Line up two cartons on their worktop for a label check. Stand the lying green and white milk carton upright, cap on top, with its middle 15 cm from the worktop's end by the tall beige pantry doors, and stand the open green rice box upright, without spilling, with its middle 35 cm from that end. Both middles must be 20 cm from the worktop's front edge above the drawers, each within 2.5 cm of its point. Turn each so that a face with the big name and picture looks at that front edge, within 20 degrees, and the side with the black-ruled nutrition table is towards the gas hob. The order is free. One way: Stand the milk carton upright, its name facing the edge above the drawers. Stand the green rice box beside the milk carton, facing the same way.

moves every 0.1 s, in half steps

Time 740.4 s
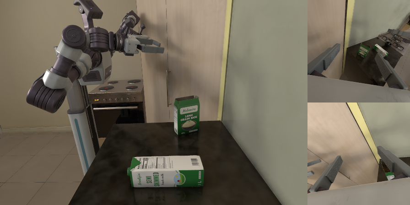C520 R504507434590515542537527411104e402541390 L499509512562532428425499434104e460459620

R497498502 L497498502
R494504499498500501500
R489514490498502504500
R480530477495504508500
R473548462493506512500
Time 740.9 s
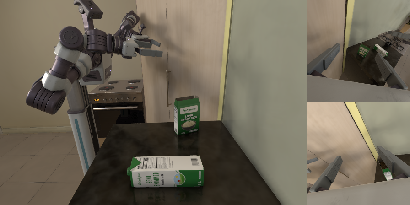C520 R501511431590519540535526410104e401543391 L499509512562532428425499434104e460459620

R465564446492506517500
R459576436491508520500e455516512
R456580428488508522500e435500511
R456582424488510522500e421480510
R456578421488510522500e430474509
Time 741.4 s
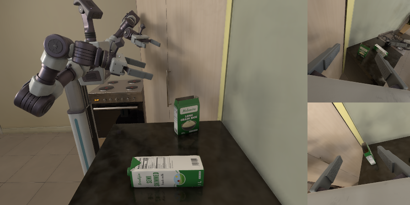C520 R492531413587537531524523406104e388545394 L499509512562532428424499434104e460459620

R457576418488510522500
R460576416488510522500
R462576415488510522494
R465576413487510525500
R467574412487510525500
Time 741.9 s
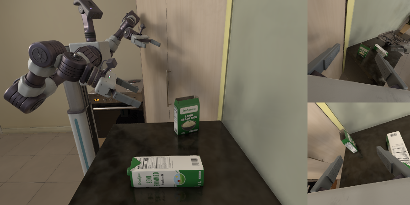C520 R482551391580557520512517402098e379542396 L499509512562532428425499434104e460459620

R471572411488510522500
R476572411488510522500
R485574410488510522500
R496576412486512523500
R512576419486512523500
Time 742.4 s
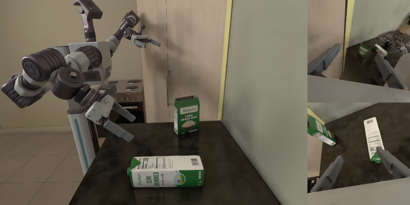C520 R478570368568573507501508400098e381536393 L499509512562532428425499434104e460459620

R529572427488510522500e561480480
R540566441489508519500e569488482
R546556456489508516500e568490484
R540540474490506511500e555492489
R530522488494504506500
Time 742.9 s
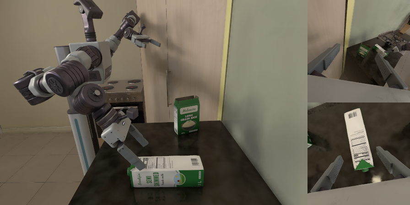C520 R488586356557582498495501400098e396532389 L499509512562532428425499434104e460459621

R515510497
hold
hold
hold
R501496502
R501498502
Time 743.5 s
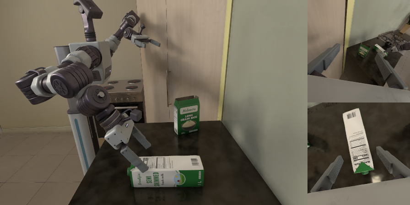C520 R489587355557582497495500400098e398532389 L499509512562532428425499434104e460459620

R506504501
R510516501
R520530501e519506500
R531542499e529510500
R539552498e537498498
